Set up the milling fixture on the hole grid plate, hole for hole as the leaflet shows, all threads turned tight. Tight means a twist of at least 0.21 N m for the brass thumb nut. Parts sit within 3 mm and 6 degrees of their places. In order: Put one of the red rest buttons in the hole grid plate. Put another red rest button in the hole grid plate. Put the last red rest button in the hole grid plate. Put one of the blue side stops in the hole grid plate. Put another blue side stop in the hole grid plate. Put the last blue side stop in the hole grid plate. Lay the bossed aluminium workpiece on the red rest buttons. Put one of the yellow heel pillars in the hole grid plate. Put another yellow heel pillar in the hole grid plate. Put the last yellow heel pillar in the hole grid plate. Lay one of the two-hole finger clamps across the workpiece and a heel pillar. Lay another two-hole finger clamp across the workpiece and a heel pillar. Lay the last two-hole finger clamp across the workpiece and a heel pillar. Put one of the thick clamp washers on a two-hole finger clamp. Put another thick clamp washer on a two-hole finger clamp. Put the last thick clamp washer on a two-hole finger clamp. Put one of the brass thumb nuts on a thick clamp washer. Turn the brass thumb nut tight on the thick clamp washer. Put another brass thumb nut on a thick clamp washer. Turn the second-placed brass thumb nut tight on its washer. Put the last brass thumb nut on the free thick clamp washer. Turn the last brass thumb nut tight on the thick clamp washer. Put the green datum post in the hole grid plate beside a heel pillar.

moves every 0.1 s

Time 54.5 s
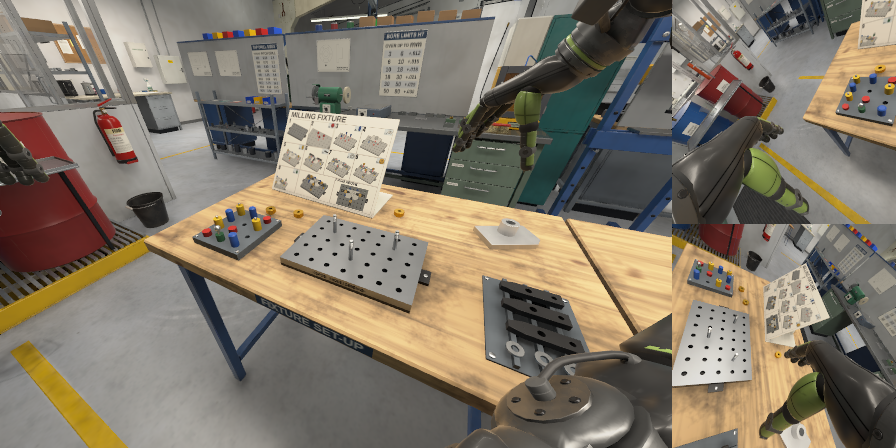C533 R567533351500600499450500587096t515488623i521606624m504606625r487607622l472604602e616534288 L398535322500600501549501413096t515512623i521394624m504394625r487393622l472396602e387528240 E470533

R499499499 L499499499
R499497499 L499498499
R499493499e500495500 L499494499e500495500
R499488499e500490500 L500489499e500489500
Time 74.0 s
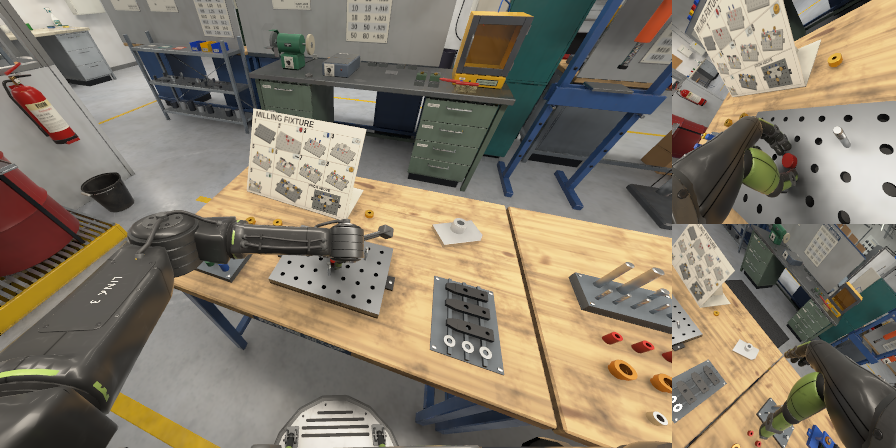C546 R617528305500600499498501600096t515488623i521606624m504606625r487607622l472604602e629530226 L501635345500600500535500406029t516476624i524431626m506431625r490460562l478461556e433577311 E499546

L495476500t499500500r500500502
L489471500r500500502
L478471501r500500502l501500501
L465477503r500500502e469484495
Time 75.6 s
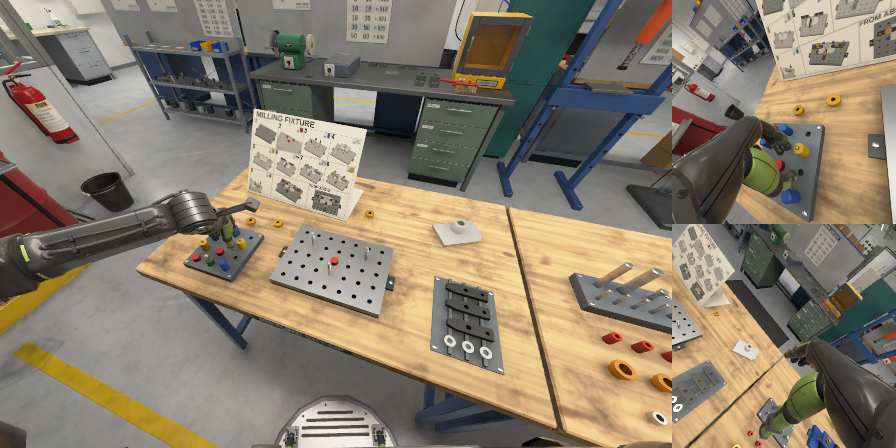C546 R618529306499600500498500600096t515488623i521606624m504606625r487607622l472604602e630530227 L429625353500600500536500407030t515476624i524431626m507431625r490460566l479461559e381565279 E499546

L463514503
L477519501
L488519500
L496516499
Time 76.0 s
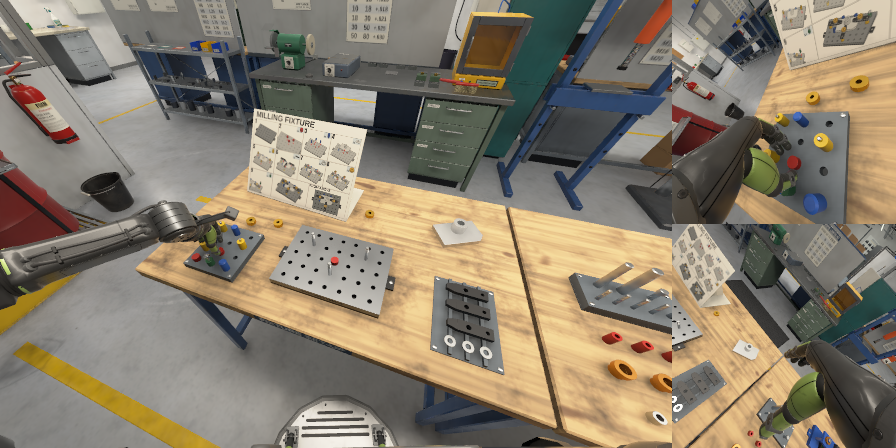C546 R618529306500600499498501600096t515488623i521606624m504606625r487607622l472604602e630530227 L418633355500600500535500406030t515476624i524431626m507431625r490460566l479461559e378567274 E499546

L499512499
L500509499
L500505499
hold
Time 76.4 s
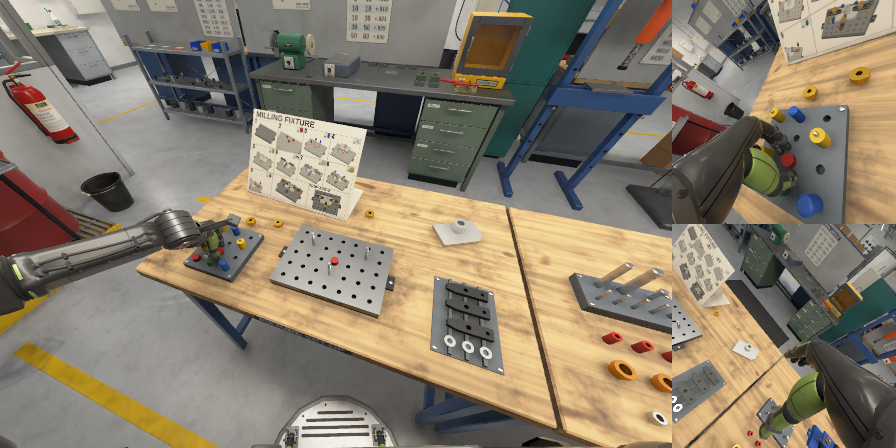C546 R618529306500600499498501600096t515488623i521606624m504606625r487607622l472604602e630530227 L418637355500600500535500406030t515476624i524431626m507431625r490460566l479461559e378569274 E499546

hold
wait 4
Lt500495500i500506500m500505500
hold
Li500506500m500505500
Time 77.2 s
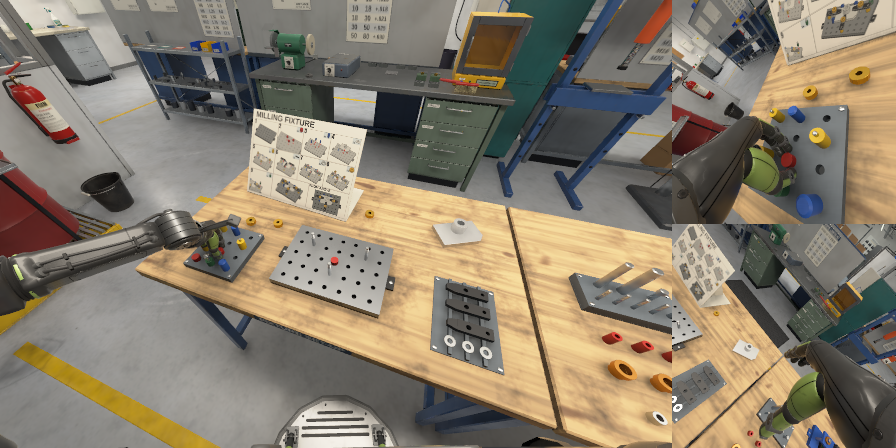C546 R618529306500600499498501600096t515488623i521606624m504606625r487607622l472604602e630530227 L418637355500600500535500406021t515471624i524436626m507435625r490460566l479461559e378569274 E499546

Lt500496500i500506500m500505500
Lt500496500i500506500m500505500
Lt500499500m500505500
Lt501497499i500503499m500501499
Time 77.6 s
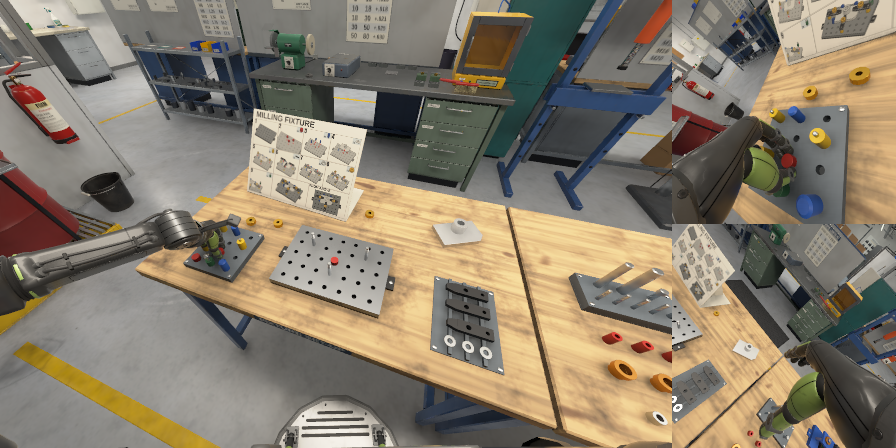C546 R618529306500600499498501600096t515488623i521606624m504606625r487607622l472604602e630530227 L418637355500600500535500406017t515471625i524440626m507439626r490460566l479461559e378569274 E499546

Lt501490497i499505498m499504498r500500498l500499498
Lt502483495i498508497m499506497r500500497l501500497
Lt502482495i498509497m499507497l501499497
L500496499i498510497m500507497r500500497l501499497
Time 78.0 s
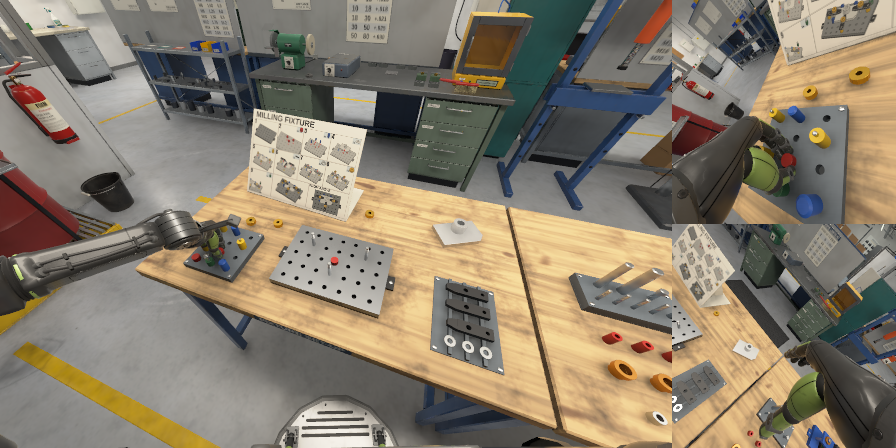C546 R618529306500600499498501600096t515488623i521606624m504606625r487607622l472604602e630530227 L418637355500600500535500406014t515469624i524440626m506440625r490460563l479460556e378569274 E499546

L500491499r500500497
L501485499500502500500i498511496l500500498
L505479499500504500500r500500497l500500498
L515475500500508500500
